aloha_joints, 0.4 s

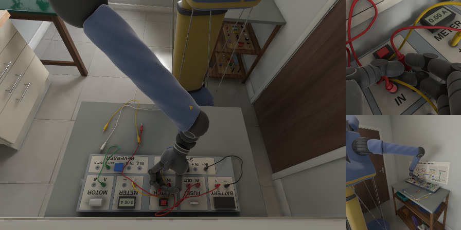R joints 81 41 -123 91 -55 -55 -74, 863 -453 51, 55 -50 -67, -76 -63 -15, 0, tips 0 -10 160, 15 11 162, -15 3 158. Torso joints 872. Base. Camera 961 -482 793, -49 17 -86, 21 97 8
[1.420, 0.708, -2.139, 1.593, -0.965, -0.968, -1.294, 0.00, 0.000, -0.010, 0.160, 0.015, 0.011, 0.162, -0.015, 0.003, 0.158, 0.872, 0.000, 0.000, 0.000]

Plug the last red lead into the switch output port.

[1.419, 0.706, -2.139, 1.591, -0.964, -0.970, -1.293, 0.00, 0.000, -0.002, 0.155, 0.015, 0.002, 0.157, -0.015, 0.001, 0.157, 0.872, 0.000, 0.000, 0.000]
